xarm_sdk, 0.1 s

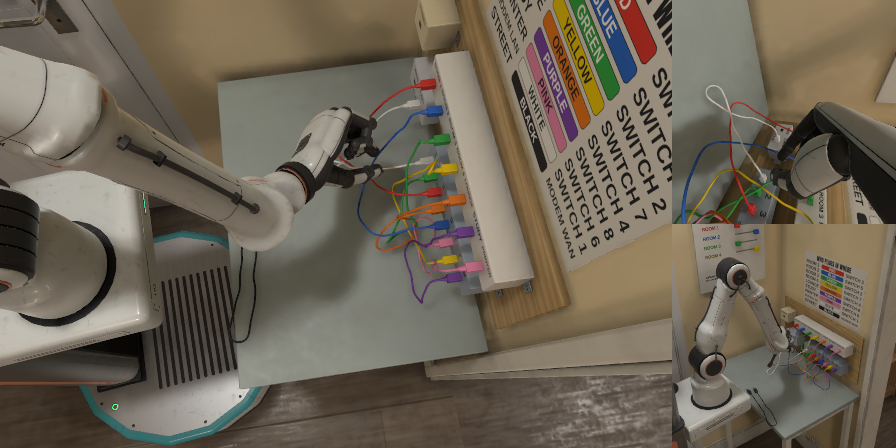R 595 83 176, 78 -6 -62, 11 99 4, 4, tips 21 47 176, 23 84 178, 9 62 106, -14 57 94, -31 55 85. Camera 451 -270 920, 7 32 -95, 97 -24 -1
arm.set_servo_cartesian([595.4, 82.8, 175.6, 176.2, 51.7, 170.7])
arm.set_gripper_position(26)
arm.move_thumb(21.4, 47.5, 176.4)
arm.move_index(22.5, 83.9, 177.9)
arm.move_middle(8.9, 62.1, 106.1)
arm.move_ring(-14.2, 57.0, 93.5)
arm.move_little(-30.5, 55.2, 84.7)

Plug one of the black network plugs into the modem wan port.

arm.set_servo_cartesian([575.4, 80.1, 184.0, 176.5, 51.5, 170.9])
arm.set_gripper_position(21)
arm.move_thumb(21.5, 47.9, 176.4)
arm.move_index(22.7, 84.7, 178.2)
arm.move_middle(8.8, 62.1, 105.9)
arm.move_ring(-14.5, 56.9, 92.8)
arm.move_little(-29.9, 55.0, 84.9)
